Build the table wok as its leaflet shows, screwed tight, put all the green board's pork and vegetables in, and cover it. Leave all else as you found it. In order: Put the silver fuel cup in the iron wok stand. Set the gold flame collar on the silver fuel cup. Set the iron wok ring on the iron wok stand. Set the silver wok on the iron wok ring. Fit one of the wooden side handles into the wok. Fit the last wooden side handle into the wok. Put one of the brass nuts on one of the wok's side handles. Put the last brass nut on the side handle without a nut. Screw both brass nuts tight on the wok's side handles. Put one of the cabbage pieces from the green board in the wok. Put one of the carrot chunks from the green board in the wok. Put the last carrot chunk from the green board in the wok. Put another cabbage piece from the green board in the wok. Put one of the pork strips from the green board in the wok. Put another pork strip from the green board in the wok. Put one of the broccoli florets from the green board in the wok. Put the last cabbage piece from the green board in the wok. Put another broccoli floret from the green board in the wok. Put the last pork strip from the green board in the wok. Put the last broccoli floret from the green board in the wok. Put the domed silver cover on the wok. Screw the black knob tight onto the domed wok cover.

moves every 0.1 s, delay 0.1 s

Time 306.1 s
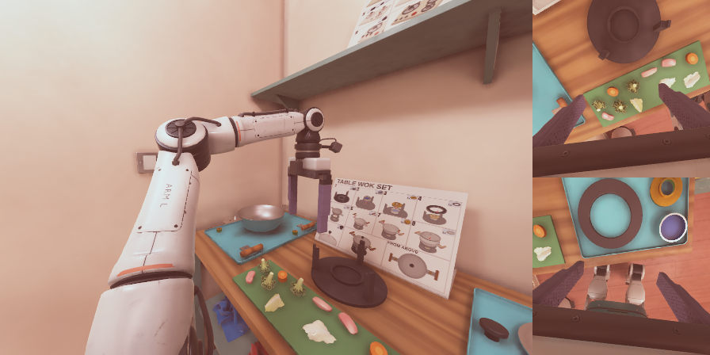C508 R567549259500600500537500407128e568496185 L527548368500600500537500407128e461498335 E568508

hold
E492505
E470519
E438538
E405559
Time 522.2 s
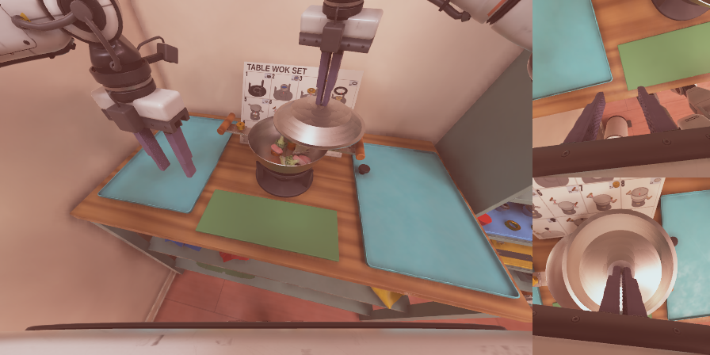C550 R531557358508599515589499454005e579511296 L449575317500600500596500471058e386517278 E500550

R459507499
R477508500
R492506500
R499501500
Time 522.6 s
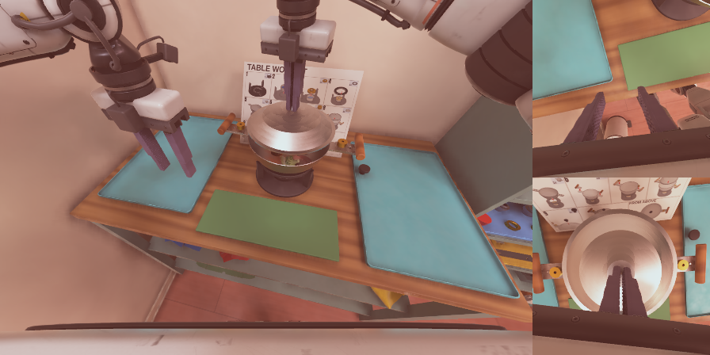C550 R516560358508599515589500454005e565512299 L449575317500600500596500471058e386517278 E500550

hold
hold
hold
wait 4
R500504499
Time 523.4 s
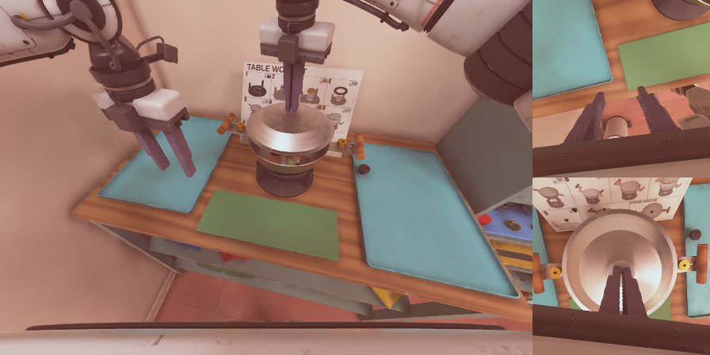C550 R516560358508599515589500455005e565512299 L449575317500600500596500471058e386517278 E500550

R500510498
R501514498
R501513499
R500509499
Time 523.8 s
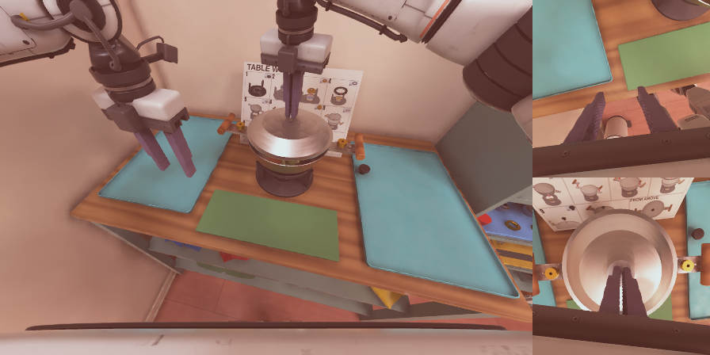C550 R516565357508598515589500455005e566514299 L449575317500600500596500471058e386517278 E500550

R500506499
R500506499
R500505500
R500502500
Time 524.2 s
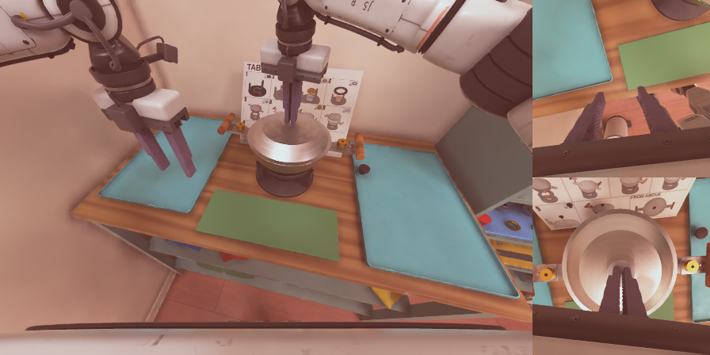C550 R516569357508599515589500455005e567516300 L449575317500600500596500471058e386517278 E500550

hold
hold
R500500500500500500535
hold
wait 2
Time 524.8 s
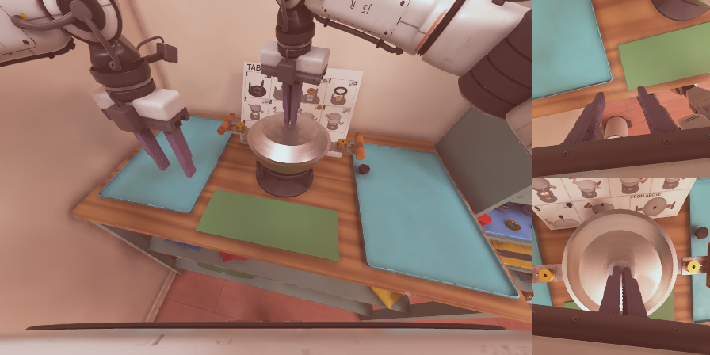C550 R516569357508599515589500455006e567517300 L449575317500600500596500471058e386517278 E500550

hold
hold
R500496500
R500487500
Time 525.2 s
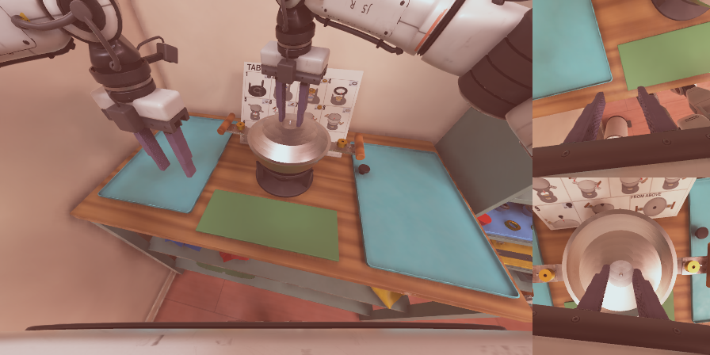C550 R516569357508599515589500455040e567517300 L449575317500600500596500471058e386517278 E500550

R510477500
R526470499499500500500
R543474500498500501500
R555488500497500502500
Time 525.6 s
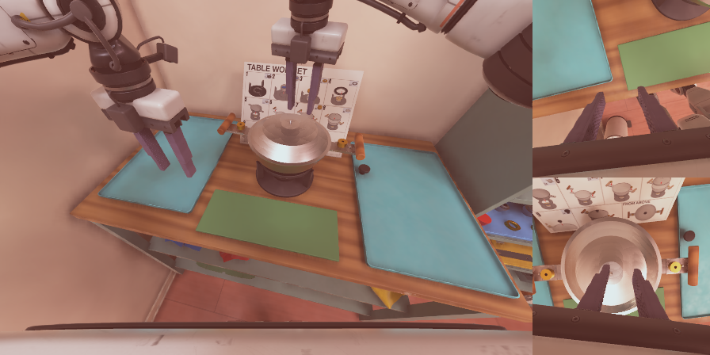C550 R523559357508599515589500455040e570512298 L449575317500600500596500471058e386517278 E500550

R562499501497500502500
R563504501497500501500
R562504500497500501500
R562504500497500501500
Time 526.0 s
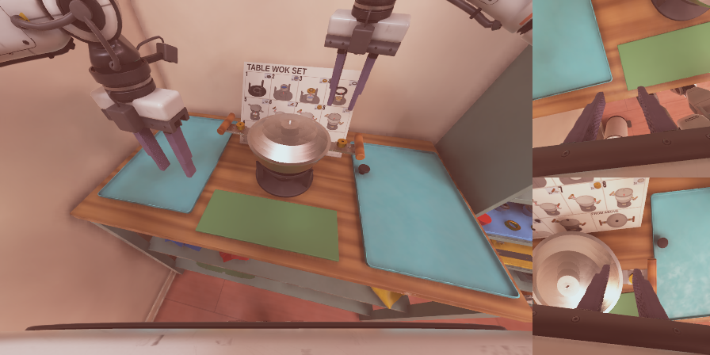C550 R550558358505599511589500455040e587513294 L449575317500600500596500471058e386517278 E500550

R563506500497500501500
R562511500497500501500
R555522501497501500500
R543537501498501500500
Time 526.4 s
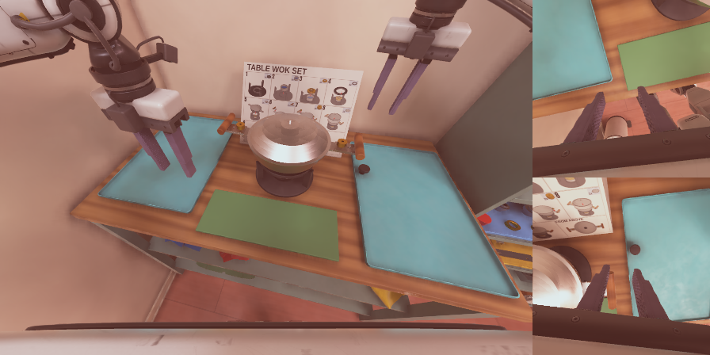C550 R577562358503600506589501455040e601517288 L449575317500600500596500471058e386517278 E500550

R528551500498500501500
R513559500497500501500
R503561500497500501500
R500559500498500501500
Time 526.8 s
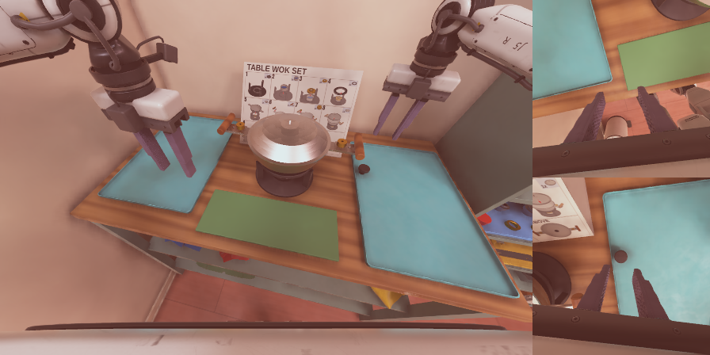C550 R587585358501600502589500454040e607527285 L449575317500600500596500471058e386517278 E500550

R500549499
R500534499
R500519500500500500500
hold
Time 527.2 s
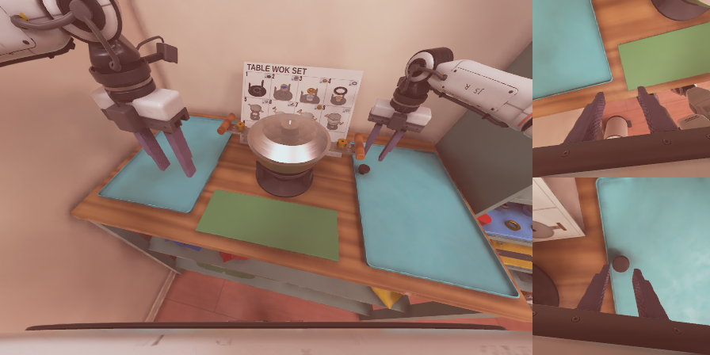C550 R587604358500600500589500455040e608536285 L449575317500600500596500471058e386517278 E500550

hold
hold
R500504500500500500518
R499509500
R499516499
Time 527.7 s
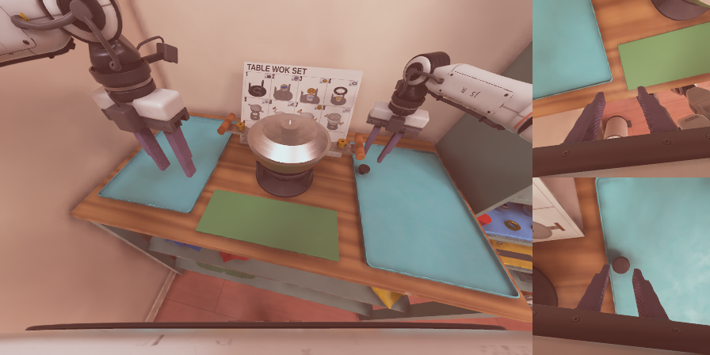C550 R587605358500600500589500455040e608537286 L449575317500600500596500471058e386517278 E500550

R499522499
R500525500
R500525500
R500518500e499504500
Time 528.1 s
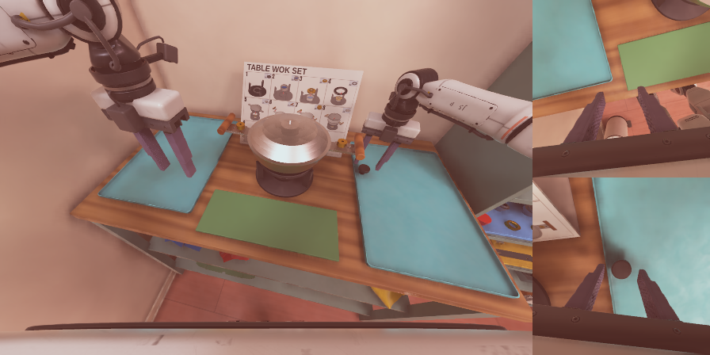C550 R587614358500600500589500455058e608541286 L449575317500600500596500471058e386517278 E500550

R499511500
R499505500
hold
hold
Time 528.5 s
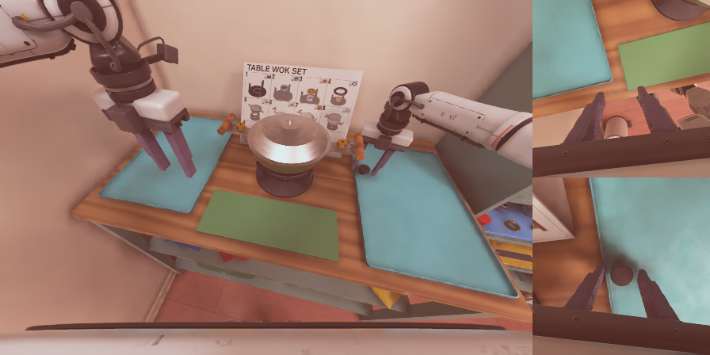C550 R586620358500600500589500455058e607542286 L449575317500600500596500471058e386517278 E500550

hold
R500499500500500501460
R500499500500500501460
R500500500500500500460
hold
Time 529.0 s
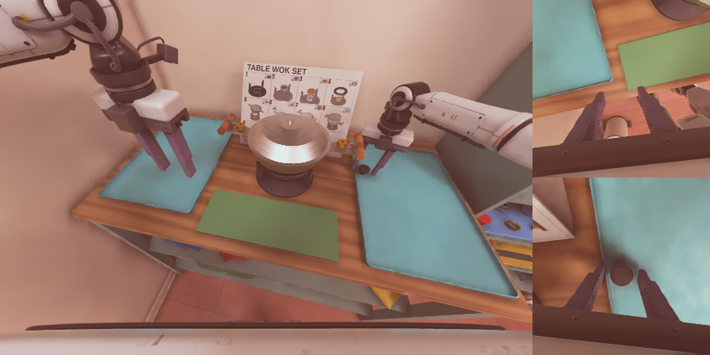C550 R586620357499600500589501455058e607542286 L449575317500600500596500471058e386517278 E500550

R500500500500500500460
hold
R500495500
R500487500
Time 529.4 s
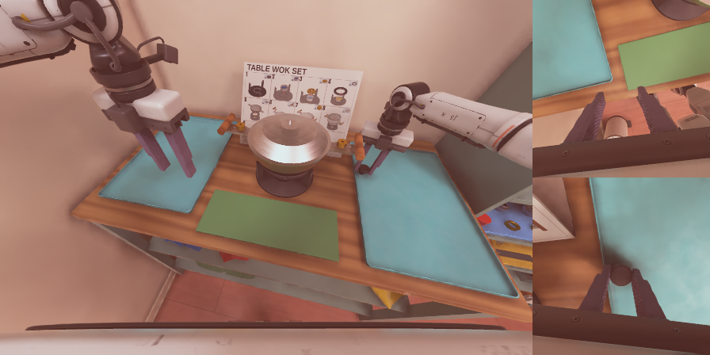C550 R586620357500600500589500455037e607542286 L449575317500600500596500471058e386517278 E500550

R500471500500502500500
R500454501500504500500
R500443500500506500500
R500438500499508500500
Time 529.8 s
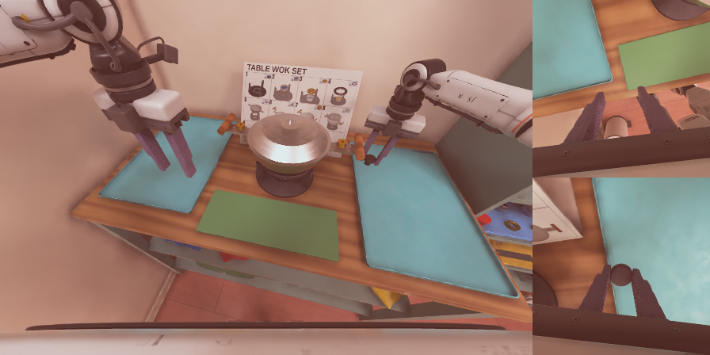C550 R586604358500600501587501451037e608537285 L449575317500600500596500471058e386517278 E500550

R499437500499509500500
R498437500500509499500
R490440500500509499500
R476444501500509500500
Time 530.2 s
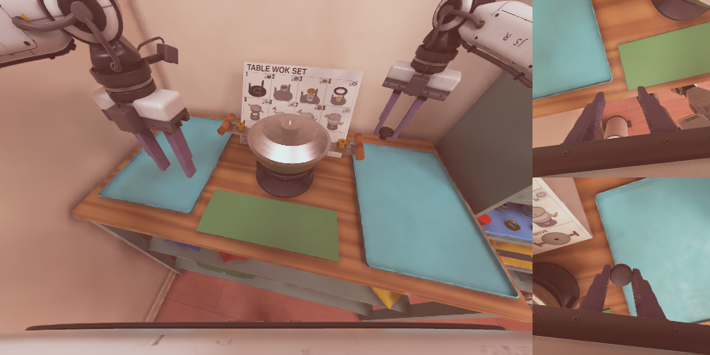C550 R586577358500600501580500440037e607526286 L449575317500600500596500471058e386517278 E500550

R461457502499508500500
R447474503499508500500
R439487503500509500500
R437493503500509500500
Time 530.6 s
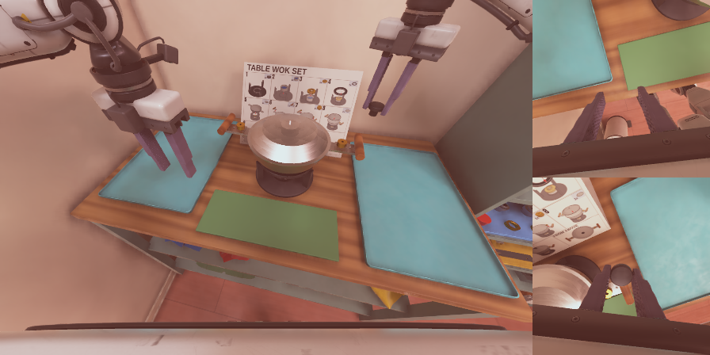C550 R567561358500600500571500430037e595517291 L449575317500600500596500471058e386517278 E500550

R436494503500509500500
R436495503501509500500
R437496503501508500500
R440497503500508501500
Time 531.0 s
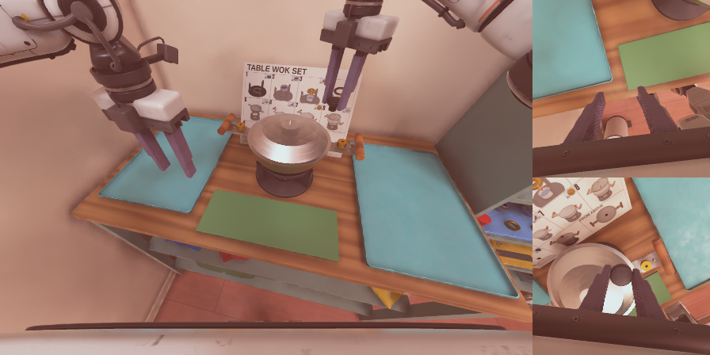C550 R539559359501600500561499421037e578514297 L449575317500600500596500471058e386517278 E500550

R451501502500507501500
R468505501
R485506501501501500500
R495504501
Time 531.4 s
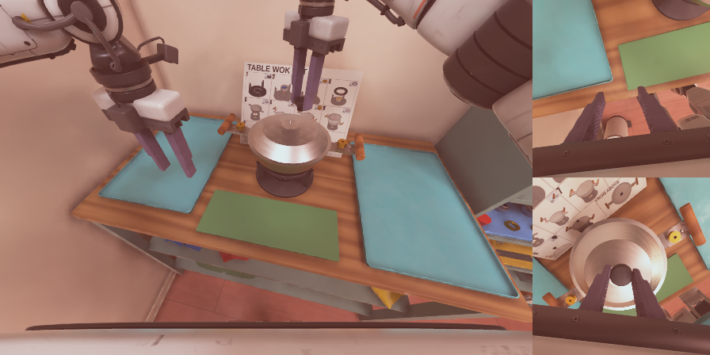C550 R521559360500600500555499416037e560513299 L449575317500600500596500471058e386517278 E500550

hold
hold
hold
R497500497
R492501494
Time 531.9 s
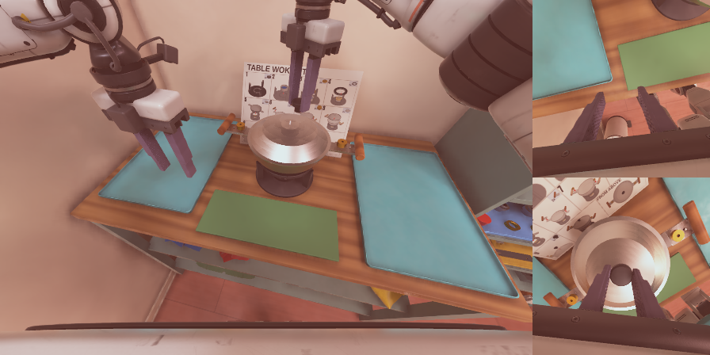C550 R520560360500600500554500416037e559514300 L449575317500600500596500471058e386517278 E500550

R489503492
R489505492
R493508495
R497511498
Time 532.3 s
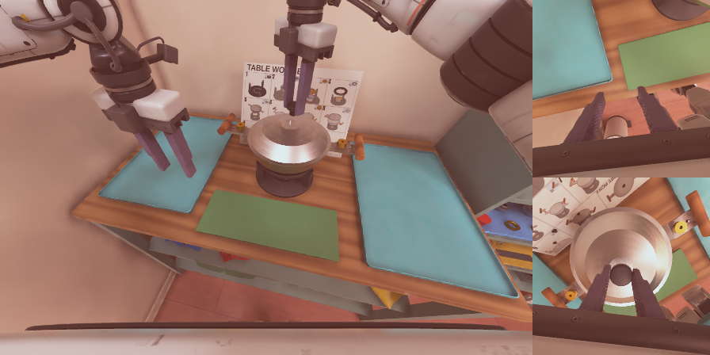C550 R516561357501600500554500416037e560514300 L449575317500600500596500471058e386517278 E500550

R500510500
R500507500
R500505500
R500505500
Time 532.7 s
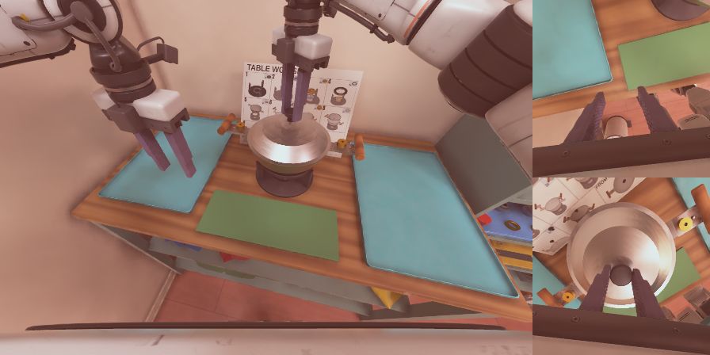C550 R515565357500600500554500416037e561517300 L449575317500600500596500471058e386517278 E500550

R500505500
R500505500
hold
hold
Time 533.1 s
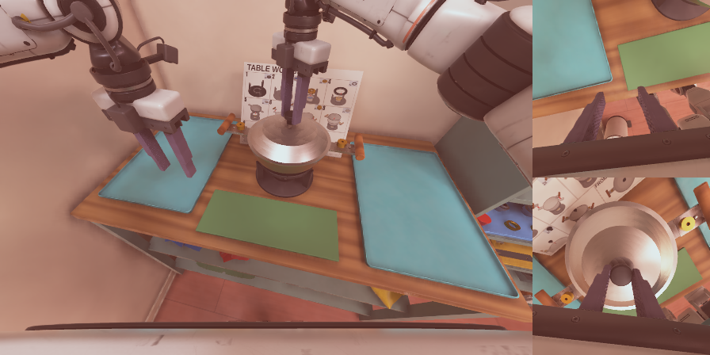C550 R515567357500600500554500416037e562518300 L449575317500600500596500471058e386517278 E500550

hold
R500503500500524500500
R500503500500548500500e501497499
R500503500500556500500
R500503500500557500500
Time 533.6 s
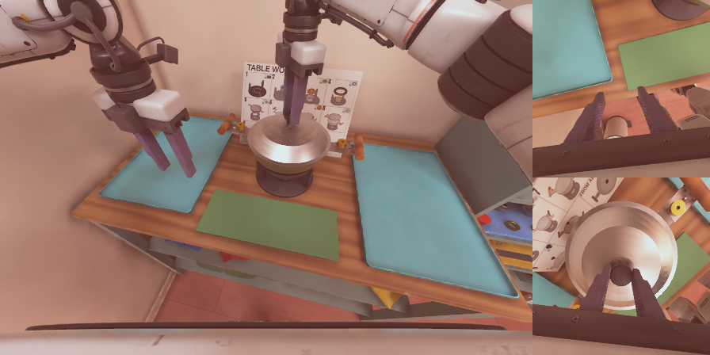C550 R515567357500600500523500403037e562517300 L449575317500600500596500471058e386517278 E500550

R500503500500558500500
R500503500500558500500
R500503500500557500500
R500503500500557500500
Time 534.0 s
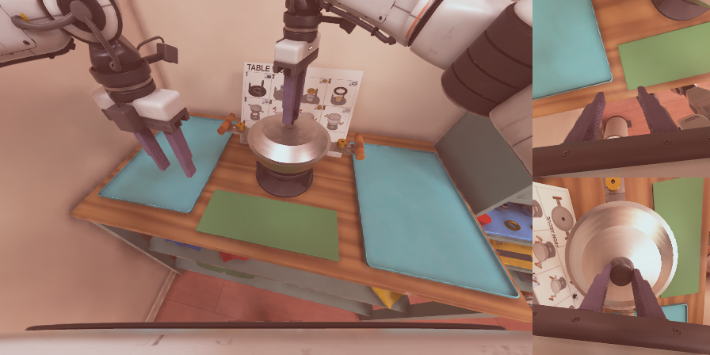C550 R515567357500600500442500419037e562516300 L449575317500600500596500471058e386517278 E500550

R500503500500558500500
R500503500500558500500
R500503500500557500500
R500503500500557500500
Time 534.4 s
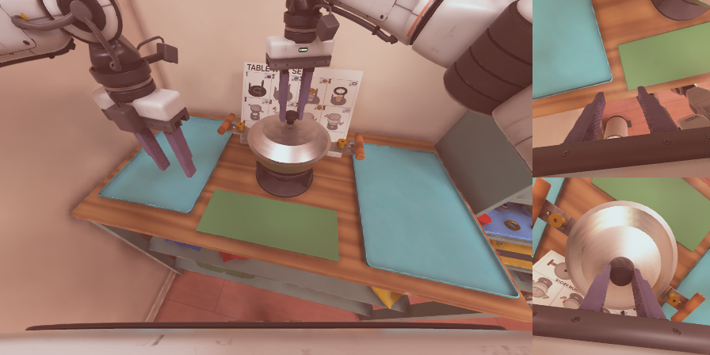C550 R515567357500600500402500480037e562515300 L449575317500600500596500471058e386517278 E500550

R500503500500558500500
R500503500500558500500
R500503500500558500500
R500503500500557500500
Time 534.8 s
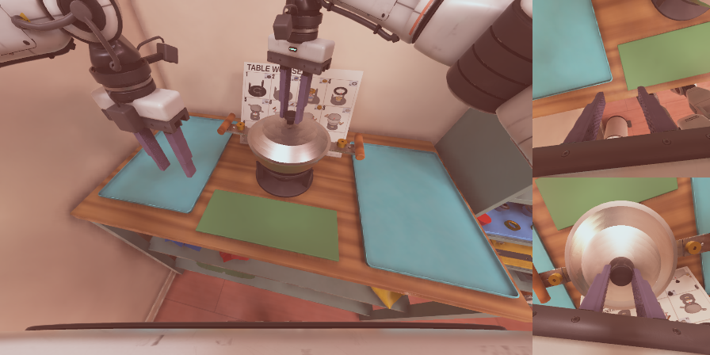C550 R515567357500600500428500569037e562515300 L449575317500600500596500471058e386517278 E500550

R500503500500557500500
R500503500500558500500
R500503500500558500500
R500503500500554500500
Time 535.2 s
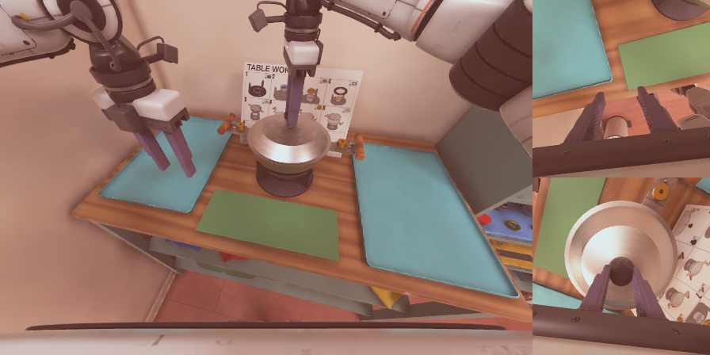C550 R516567357500600500505500600037e562514300 L449575317500600500596500471058e386517278 E500550

R500503500500534500500
hold
hold
hold
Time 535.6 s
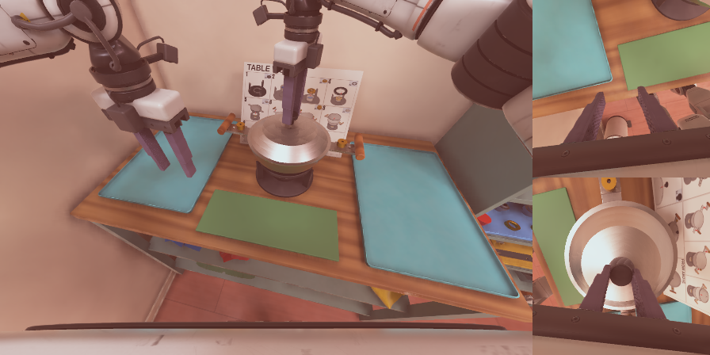C550 R516567357500600500553500585037e562513299 L449575317500600500596500471058e386517278 E500550

R500500500
hold
hold
hold
R500500500500500500512
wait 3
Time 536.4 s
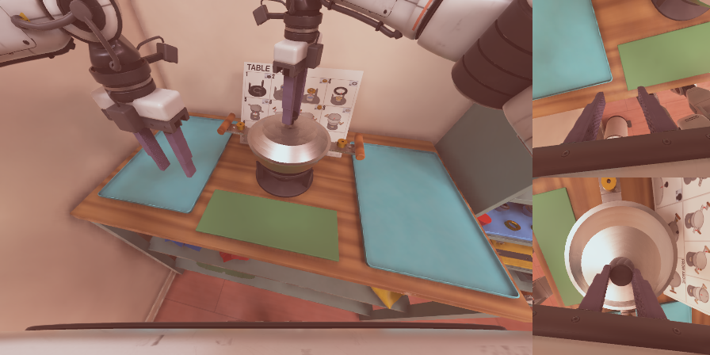C550 R515567357500600500553500585047e562513299 L449575317500600500596500471058e386517278 E500550

R500501500500491500500
R500502500500469500500
R500502500500450500500
R500501500500442500500
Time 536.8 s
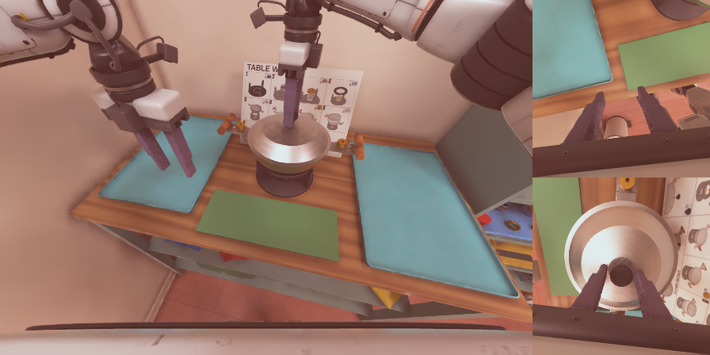C550 R515568357500600500525500597049e562514299 L449575317500600500596500471058e386517278 E500550

R500501500500441500500
R500500501500441500500
R500500501500441500500
R500500500500441500500
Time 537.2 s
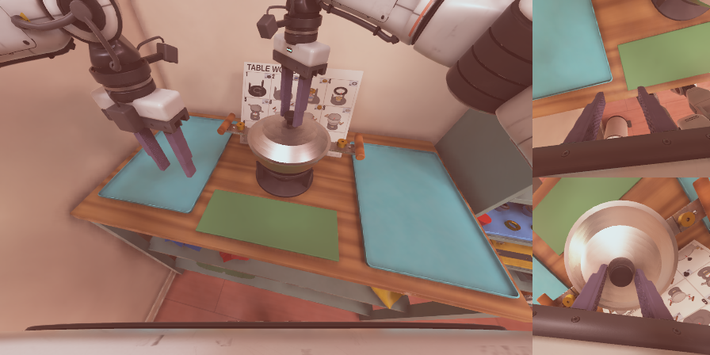C550 R516568357500600500450500587049e562515300 L449575317500600500596500471058e386517278 E500550

R500500499500441500500
R500500500500441500500
R500500500500441500500
R500500500500441500500
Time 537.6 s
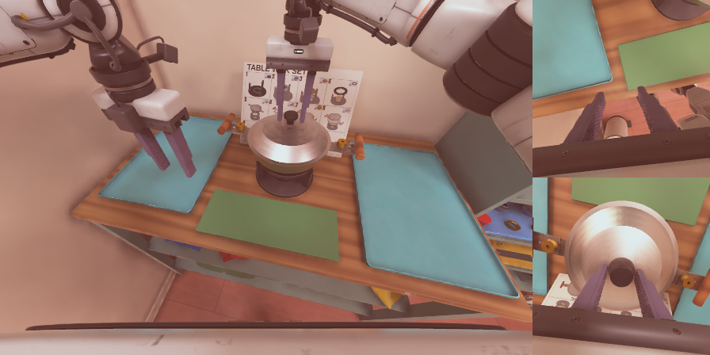C550 R516568357500600500400500505049e562516300 L449575317500600500596500471058e386517278 E500550

R500500500500441500500
R500500500500441500500
R500500500500441500500
R500500500500441500500
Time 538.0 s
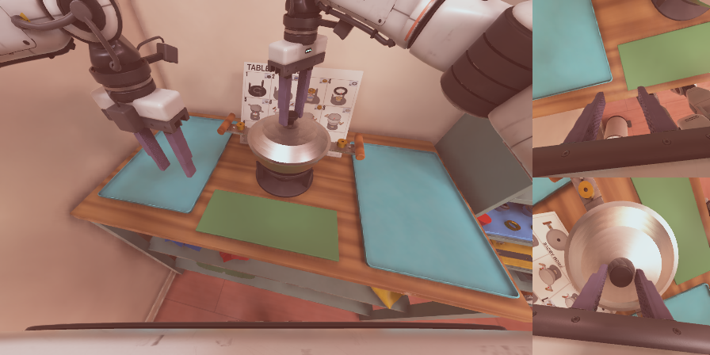C550 R515568357500600500433500425049e562516300 L449575317500600500596500471058e386517278 E500550

R500500500500441500500
R500500500500441500500
R500500500500441500500
R500500500499441500500
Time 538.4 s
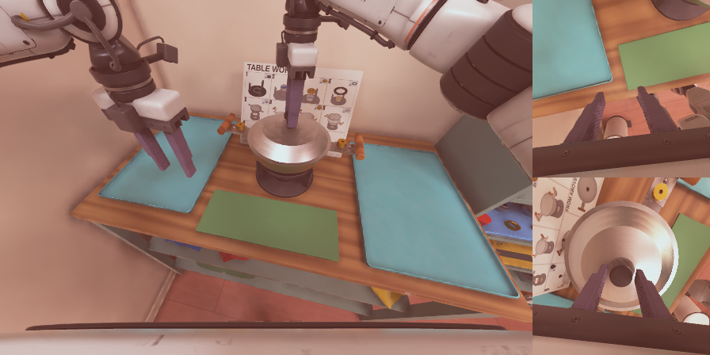C550 R515568357500600500505500400049e562517300 L449575317500600500596500471058e386517278 E500550

R500500500499441500500
R500501500500441500500
R500501500500441500500
R500500500500441500500
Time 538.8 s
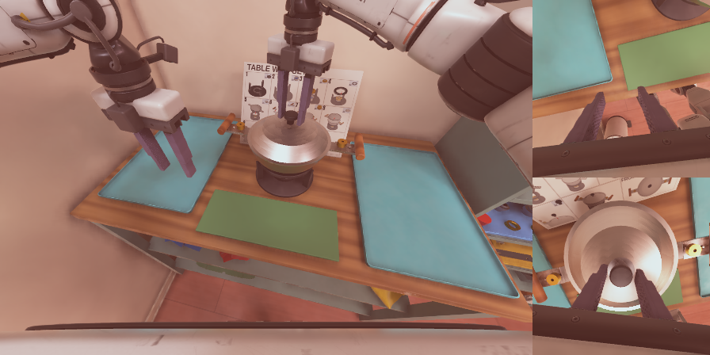C550 R516568357500600500581500441049e562518300 L449575317500600500596500471058e386517278 E500550

R500500500500441500500
R500500500500441500500
R500500500500450500500
R500500500500472500500
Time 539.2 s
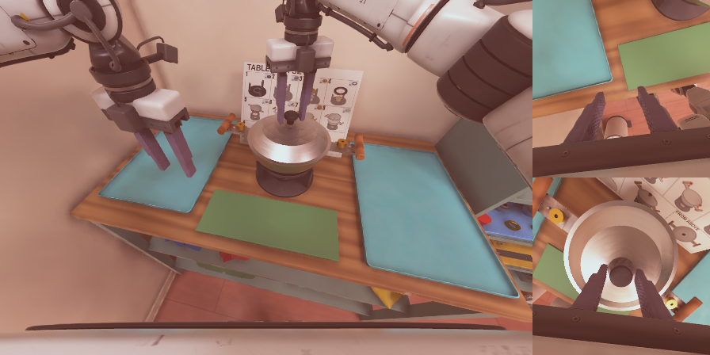C550 R515568357500600500594500534049e562518301 L449575317500600500596500471058e386517278 E500550

hold
hold
R500500500500501500460
R500499500500500500460
R500499500500500500460
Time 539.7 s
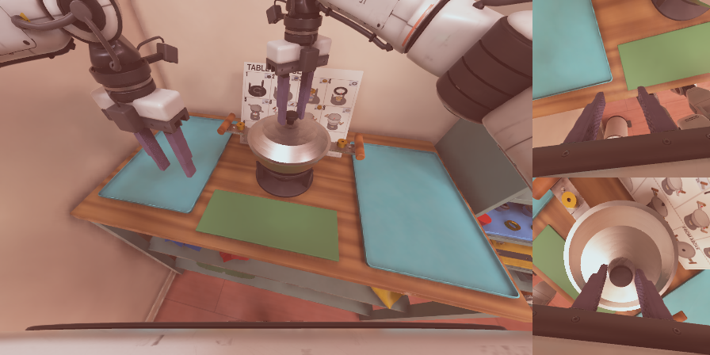C550 R516568357500600500588500548049e562518301 L449575317500600500596500471058e386517278 E500550

R500500500500500500460
R500500500500502500490
R500500500500520500490
R500500500500544500490
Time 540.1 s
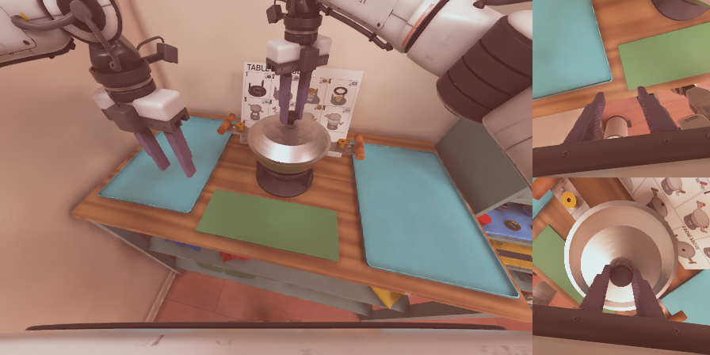C550 R516568357500600500588500547037e562518301 L449575317500600500596500471058e386517278 E500550

R500500501500556500500
R500500501500559500500
R500500500500559500500
R500500500500559500500
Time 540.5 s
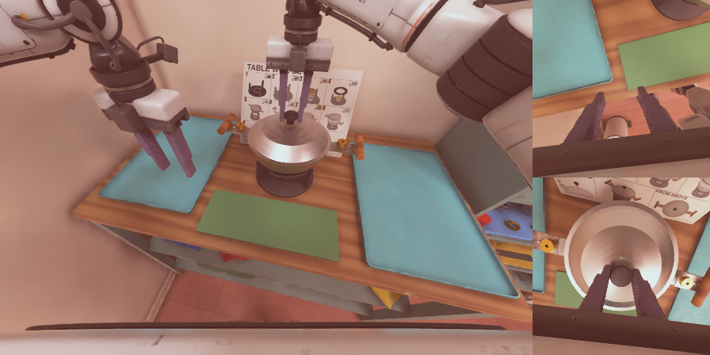C550 R515568357500600500597500474037e562518301 L449575317500600500596500471058e386517278 E500550

R500500500500559500500
R500500500500559500500
R500500500500559500500
R500500500500559500500
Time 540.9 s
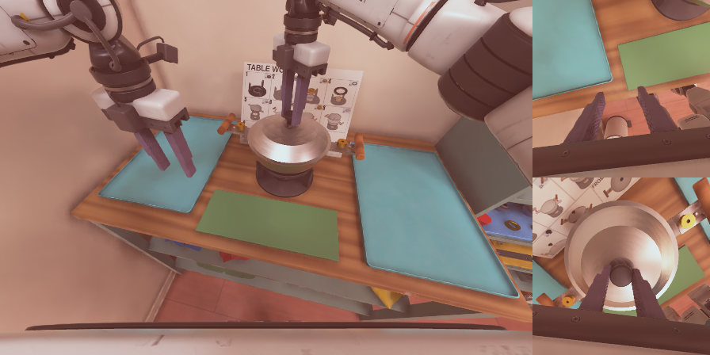C550 R515568357500600500541500409037e562518301 L449575317500600500596500471058e386517278 E500550

R500500500500559500500
R500500500500559500500
R500500500500560500500
R500500500500560500500
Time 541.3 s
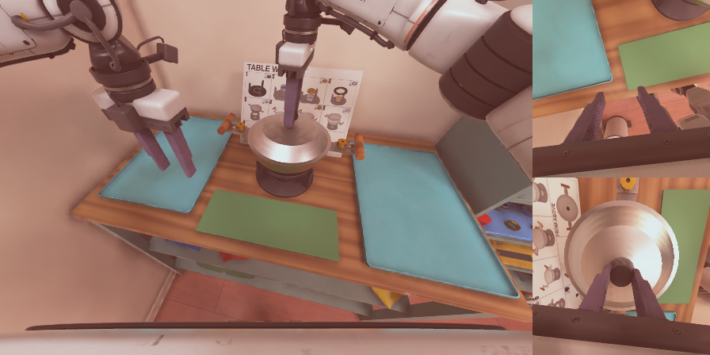C550 R515568357500600500455500411037e562517300 L449575317500600500596500471058e386517278 E500550

R500500500500559500500
R500500500500559500500
R500500500500559500500
R500500500500559500500
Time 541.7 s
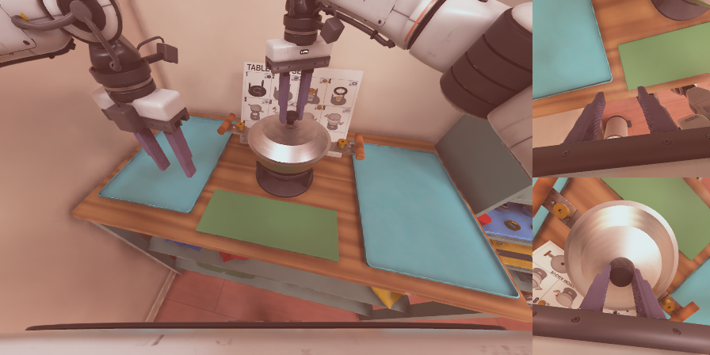C550 R515568357500600500402500479037e562517300 L449575317500600500596500471058e386517278 E500550

R500500500500559500500
R500500500500559500500
R500500500500559500500
R500500500500559500500e500495499
